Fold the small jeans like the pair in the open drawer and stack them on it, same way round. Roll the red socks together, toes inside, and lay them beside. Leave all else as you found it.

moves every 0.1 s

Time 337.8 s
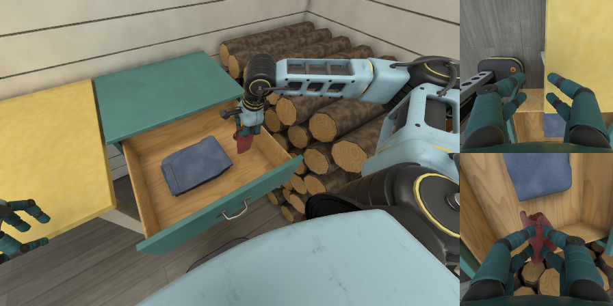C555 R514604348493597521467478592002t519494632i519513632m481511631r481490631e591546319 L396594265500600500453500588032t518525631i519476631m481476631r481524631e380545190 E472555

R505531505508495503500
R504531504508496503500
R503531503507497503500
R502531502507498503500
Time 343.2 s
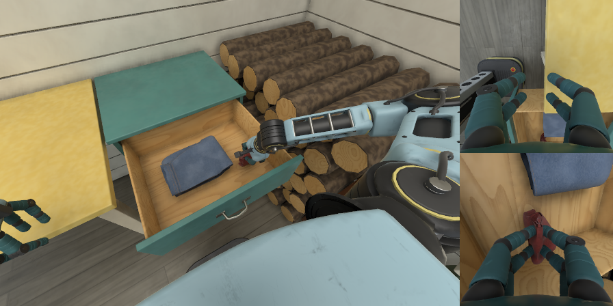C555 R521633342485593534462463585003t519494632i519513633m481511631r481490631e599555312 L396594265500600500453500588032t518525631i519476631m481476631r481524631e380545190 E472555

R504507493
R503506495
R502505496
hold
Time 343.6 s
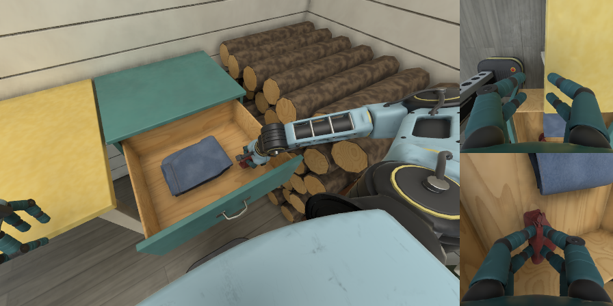C555 R522636340486593533462464585003t519494632i519513633m481511631r481490631e600555311 L396594265500600500453500588032t518525631i519476631m481476631r481524631e380545190 E472555

hold
hold
hold
R501502499499500500500
R501504498
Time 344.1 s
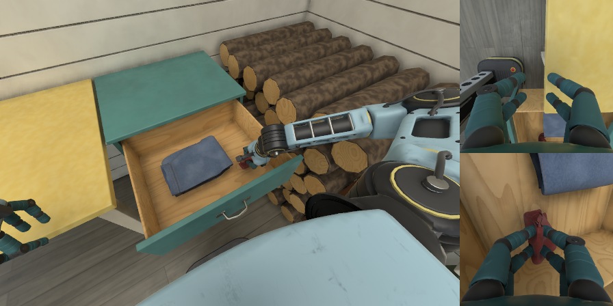C555 R522636340486593532462465585003t519494632i519513633m481511631r481490631e600555311 L396594265500600500453500588032t518525631i519476631m481476631r481524631e380545190 E472555

R502508497498500499500
R502510496498500499500
R503512495497500499500
R503513495497500498500e495499506
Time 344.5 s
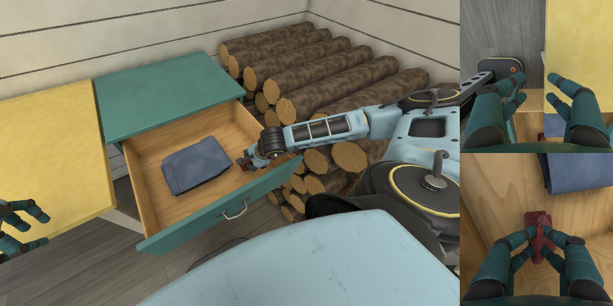C555 R523640338487595530462467586003t519494632i519513633m481511631r481490631e599556312 L396594265500600500453500588032t518525631i519476631m481476631r481524631e380545190 E472555

R503513495496500498500
R502512495496500498500
R502510495496500498500
R502508496496500499500
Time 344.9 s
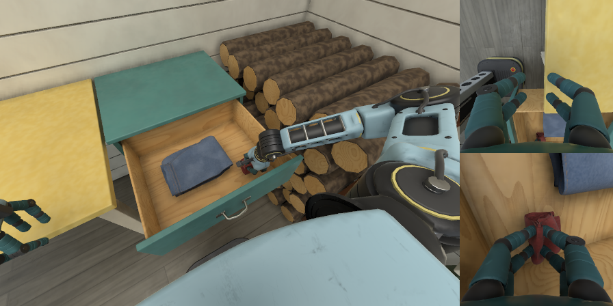C555 R524644337489596525461472588003t519494632i519513633m481511631r481490631e597556314 L396594265500600500453500588032t518525631i519476631m481476631r481524631e380545190 E472555

hold
hold
hold
R500500500
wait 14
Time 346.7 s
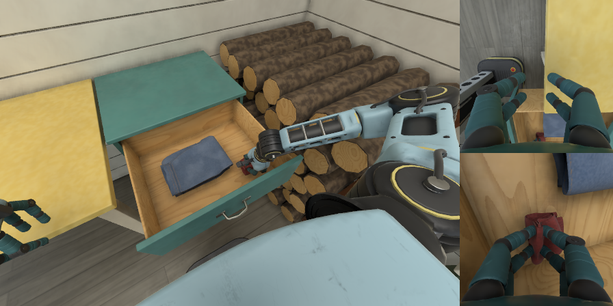C555 R524645336489597523461474588003t519494632i519513633m481511631r481490631e597556314 L396594265500600500453500588032t518525631i519476631m481476631r481524631e380545190 E472555

R500499500498500498500
R500498502495500497500
R499497504491500496500
R498496506488500494500
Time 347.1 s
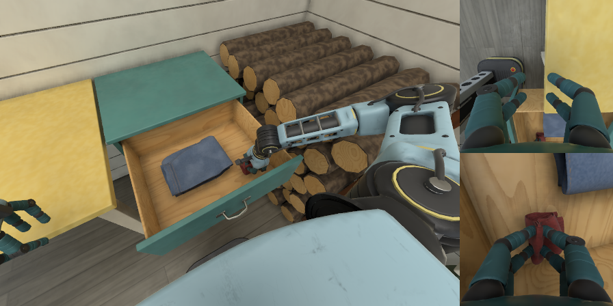C555 R524645337492598517460481590003t519494632i519513632m481511631r481490631e595556316 L396594265500600500453500588032t518525631i519476631m481476631r481524631e380545190 E472555

R497496508485500493500
R496496509483500492500
R495497509482500492500
R495498509482500492500
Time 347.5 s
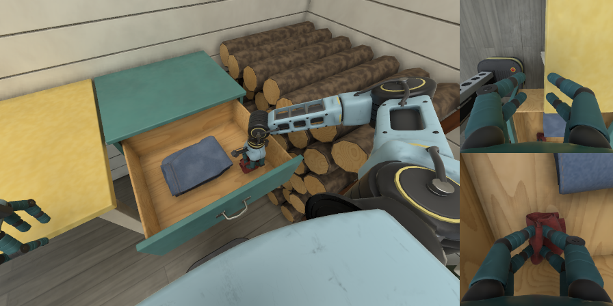C555 R522644340501600498459503591002t519494632i519512632m481511631r481490631e589556321 L396594265500600500453500588032t518525631i519476631m481476631r481524631e380545190 E472555

R495498509482500492500
R496499509482500492500m500482492
R496499509482500492500
R496500510482500492500
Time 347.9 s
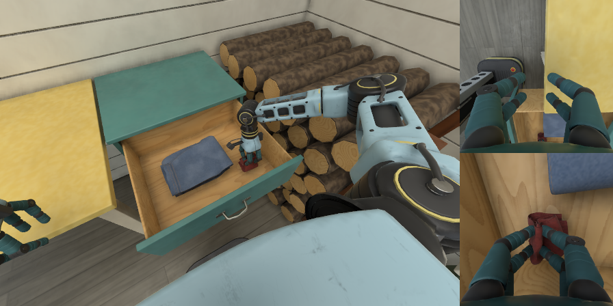C555 R521644343511597477461526588002t519494632i519512632m481510631r481489632e579557326 L396594265500600500453500588032t518525631i519476631m481476631r481524631e380545190 E472555

R496500509483500493500
R496500509484500493500
R496500507487500494500
R497500505491500496500
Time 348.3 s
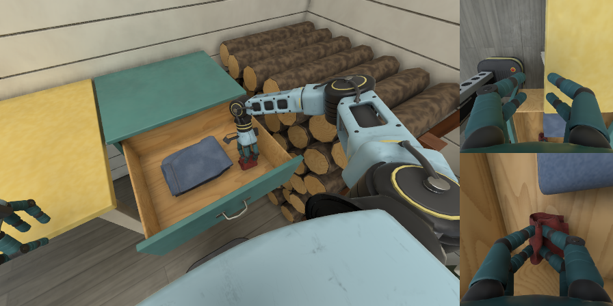C555 R520644345518590460463544582002t519494632i519512632m481510631r481489632e568560330 L396594265500600500453500588032t518525631i519476631m481476631r481524631e380545190 E472555

R498500502495500498500
hold
hold
hold
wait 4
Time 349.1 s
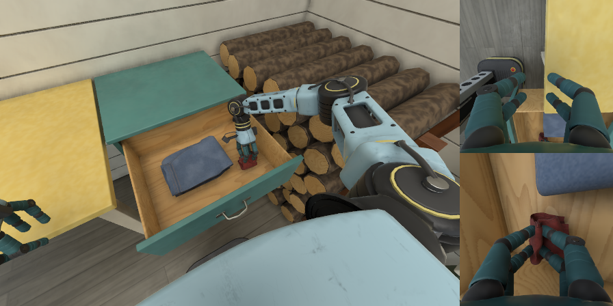C555 R520644346519588457464547581002t519494632i519512632m481510631r481489632e565561330 L396594265500600500453500588032t518525631i519476631m481476631r481524631e380545190 E472555

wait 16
R500499501504500502500t500512494i500481491m500484493r500517492
R499499502508500503500t500501498i500492496m500495497r500506496
R498498503512500505500t500485500i500509499m500511500r500489499
R498497503513500506500t500477499i500519499m500521500r500481499
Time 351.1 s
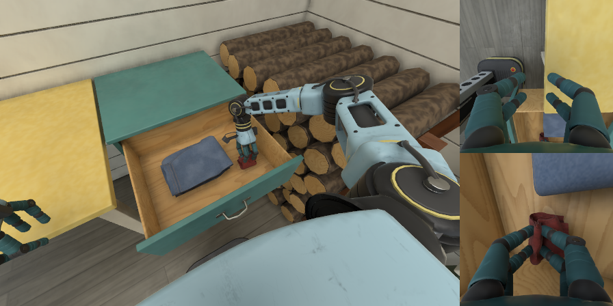C555 R519644346517592464462540584007t519489631i519513631m481512631r481487631e568560330 L396594265500600500453500588032t518525631i519476631m481476631r481524631e380545190 E472555

R499497504513500506500t500477499i500521499m500521500r500480499
R499496503512500506500t500487500i500513500m500514500r500487500
R500495503512500505500t500496500m500505500r500495500e515491496
R499493502511500505500
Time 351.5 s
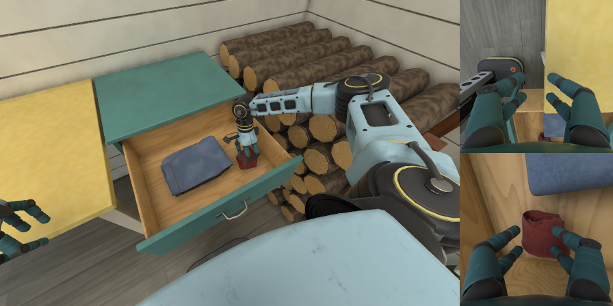C555 R518642348510597478460525588047t519468631i519531631m481531631r481469631e574557328 L396594265500600500453500588032t518525631i519476631m481476631r481524631e380545190 E472555

R500492502511500505500
R500491502511501505500
R500490502511500505500
R499489501511500505500
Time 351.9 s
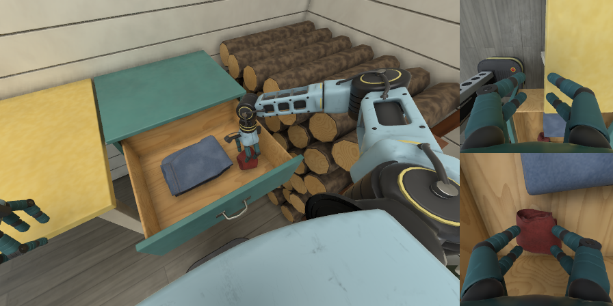C555 R518640349505599489460512591047t519468631i519531631m481531631r481469631e580554326 L396594265500600500453500588032t518525631i519476631m481476631r481524631e380545190 E472555

R499489501509500505500
R499489501508500504500
R499489501507500504500
R500489500507500504500
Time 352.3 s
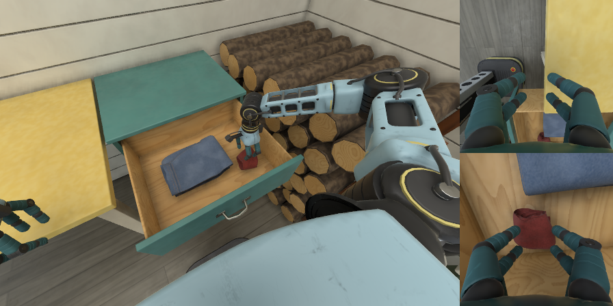C555 R518636350500600501459499591047t519468631i519531631m481531631r481469631e584553324 L396594265500600500453500588032t518525631i519476631m481476631r481524631e380545190 E472555

R500489500507500504500
R500489500507500503500
R500492500505500502500
hold
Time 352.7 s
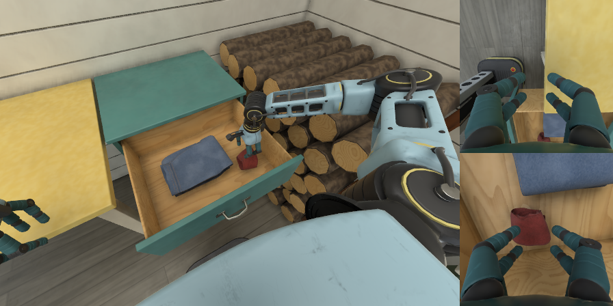C555 R517632350496600509460490591047t519468631i519531631m481531631r481469631e587552322 L396594265500600500453500588032t518525631i519476631m481476631r481524631e380545190 E472555

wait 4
R501500500
hold
hold
hold
R501497500t500494500i500506500m500506500r500494500 L501499499t500505500i500494500m500494500r500505500
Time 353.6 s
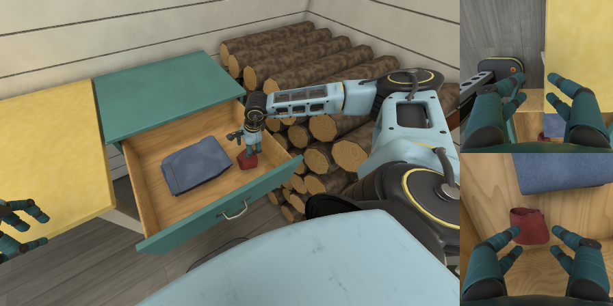C555 R517632351496599509460490591047t519468631i519531631m481531631r481469631e588552322 L396594265500600500453500588033t518525631i519476631m481476631r481525631e380545190 E472555

R501493500t500482500i500518500m500518500r500482500 L501498498t500517500i500482500m500482500r500517500
R500487500499500499500t500472500i500529500m500529500r500471500 L502496497t500528500i500472500m500472500r500528500
R500482500498500499500t500474500i500529500m500529500r500472500 L502495496t500534500i500464500m500465500r500536500
R500477500497500499500t500483499r500480499 L503495495t500523499i500473499m500473499
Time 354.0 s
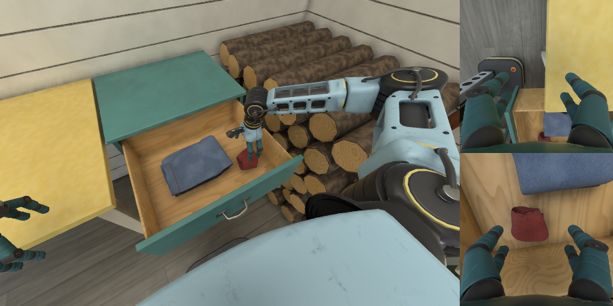C555 R517628351496600508459491591106t519438632i519561632m481560632r481440632e588551321 L396593264500600500453499588098t518558632i519444633m481445633r481556632e380545190 E472555

R501474500497500499500i500509499r500490499 L503494494t500513499
R501472500497500499500i500503499m500503499 L504494493t500505499r500506499
R501472499497501498500 L504493493
R501472499 L504494494
